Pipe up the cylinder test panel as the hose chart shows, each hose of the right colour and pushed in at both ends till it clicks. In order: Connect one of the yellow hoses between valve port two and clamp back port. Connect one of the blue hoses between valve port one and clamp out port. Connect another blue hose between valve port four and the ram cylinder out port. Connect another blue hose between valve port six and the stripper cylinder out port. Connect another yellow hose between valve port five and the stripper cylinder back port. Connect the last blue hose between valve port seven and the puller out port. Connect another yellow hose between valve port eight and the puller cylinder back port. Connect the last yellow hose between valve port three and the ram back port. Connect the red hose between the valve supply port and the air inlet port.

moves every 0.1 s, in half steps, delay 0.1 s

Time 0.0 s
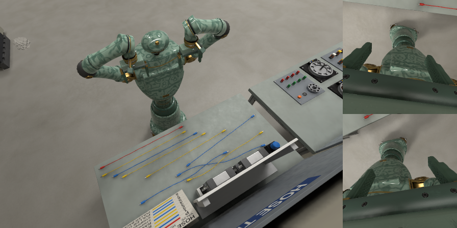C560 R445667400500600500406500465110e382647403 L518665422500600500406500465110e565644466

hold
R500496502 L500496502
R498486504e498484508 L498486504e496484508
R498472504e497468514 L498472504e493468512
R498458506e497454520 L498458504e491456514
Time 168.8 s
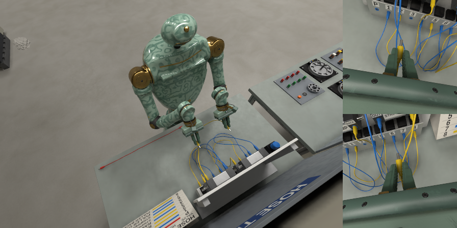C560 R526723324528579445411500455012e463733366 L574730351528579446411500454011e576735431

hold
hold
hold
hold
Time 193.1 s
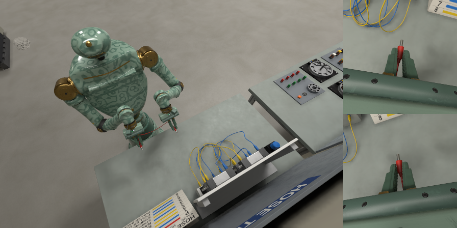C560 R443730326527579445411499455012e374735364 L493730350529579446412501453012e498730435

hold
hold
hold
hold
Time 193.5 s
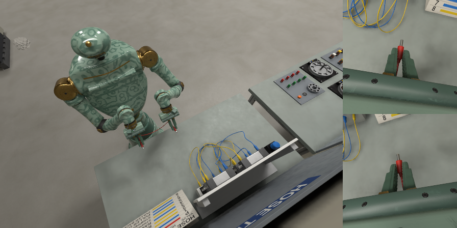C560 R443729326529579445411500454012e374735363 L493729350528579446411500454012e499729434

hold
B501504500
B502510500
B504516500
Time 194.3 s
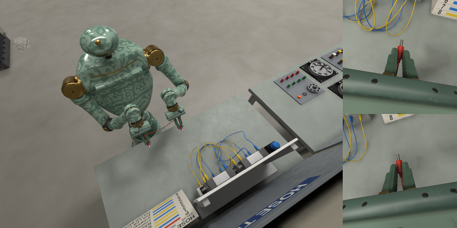C560 R454729329528579445411500454012e383735365 L504729353528579446411500454012e508729436

B510541500
B512546500
B513550500
B514554500
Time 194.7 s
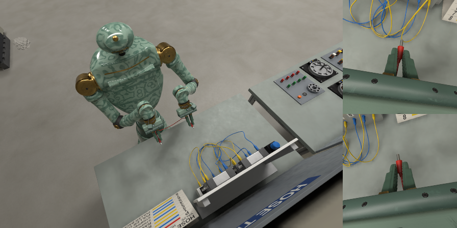C560 R473729333529579445411500454012e401735369 L522729357528579446411500454012e526729440

B514556500
B515559500
B516561500
B516563500
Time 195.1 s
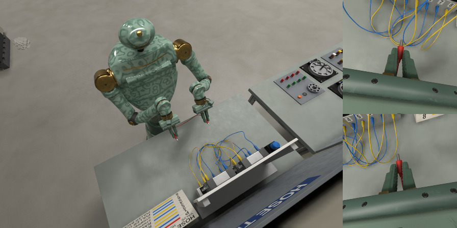C560 R497729339529579445411500454012e425735375 L547729363528579446411500454012e550729446

B516563500
B516564500
B516563500
B516562500
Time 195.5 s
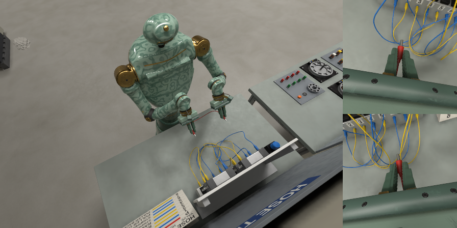C560 R525729345528579445411500454012e452735381 L574729369528579446411500454012e577729452

B516562500
B515560500
B514557500
B514554500
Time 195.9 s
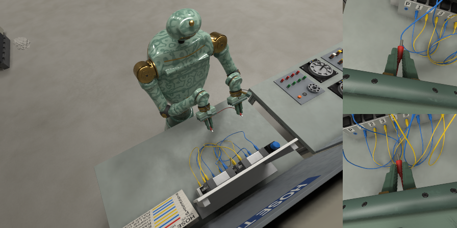C560 R551729351528579445411500454012e478735387 L600729375528579446411500454012e603729458

B513551500
B512547500
B511543500
B510539500
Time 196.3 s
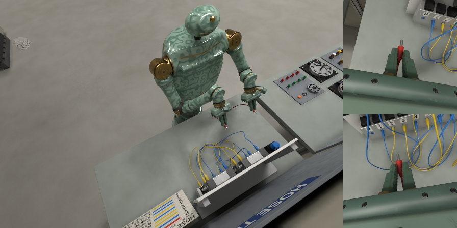C560 R572729356528579445411500454012e500735392 L622729380528579446411500454012e625729463

B509534500
B507528500
B506523500
B504517500
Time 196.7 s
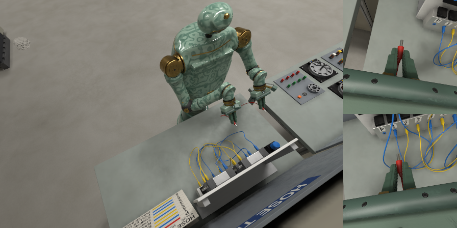C560 R586729359528579445411500454012e515735395 L636729383528579446411500454012e640729466

B503512500
hold
hold
hold
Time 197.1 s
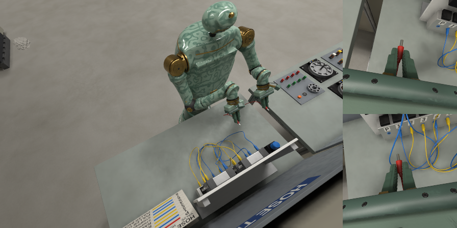C560 R590729360528579445411500454012e521735397 L640729384528579446411500454012e646729468

hold
hold
hold
hold
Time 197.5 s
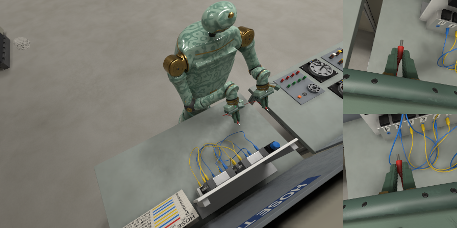C560 R590729360528579445411500454012e521735397 L640729384528579446411500454012e645729468

R511534481506500492500 L504500490
R524570461509500482500 L511500477
R528586447511500477500 L513500469
R528586447511498477500e435484437 L513500471
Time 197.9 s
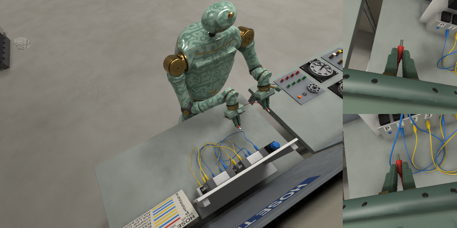C560 R593739355534578448411509455012e515734390 L641729381528579446411500454012e646729466

R528584453511498476500e448484450 L513500475
R528584453511498476500e458486466 L513500475
R528584451511498476500e473488475 L513500473
R528584451511500477500 L511500474
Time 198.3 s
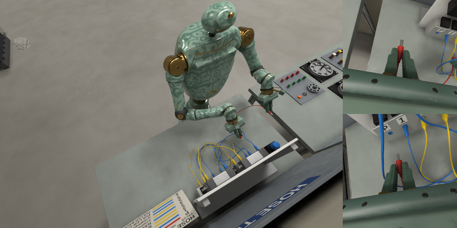C560 R600757344546576455414526456012e504731380 L644730375528579446411500454012e647728462

R528584451513500477500 L511500474
R526576453511500477500 L511500476
R515548469505500484500 L507498486
hold
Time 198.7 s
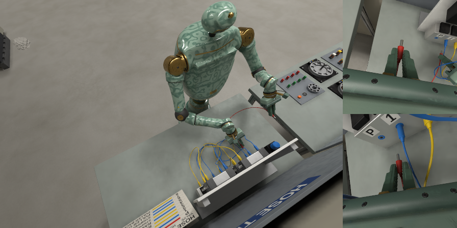C560 R606775334557572460419542459012e504729377 L646730369528579446411500454012e647726458

R500500502 L500498502
hold
hold
hold
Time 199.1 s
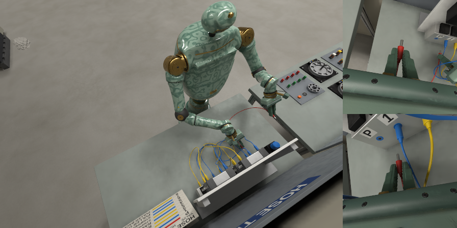C560 R606775334559571461420544459012e504729377 L647730369528579446411500454012e647726458

R500500500
R502500502
hold
R500500500
hold
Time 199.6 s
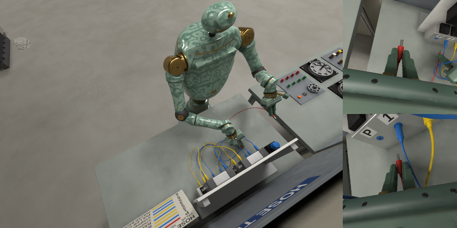C560 R606775334559571461420544459012e505729377 L647730369528579446411500454012e647726458

hold
hold
R524494493500498502500
R547490486
R555488482
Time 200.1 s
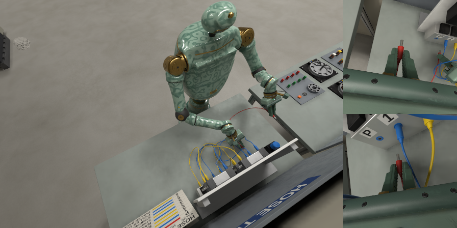C560 R608775334559571461420543458012e507728376 L646730369528579446411500454012e647726458

R547490480502500500500
R531492479
R517496479
R511498479
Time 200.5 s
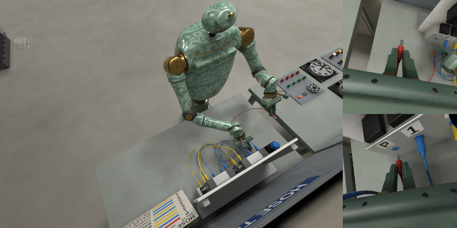C560 R618773329558572462420543459012e518724374 L647730369528579446411500454012e647726458

R509498480
R509498482
R509500478
R511500476
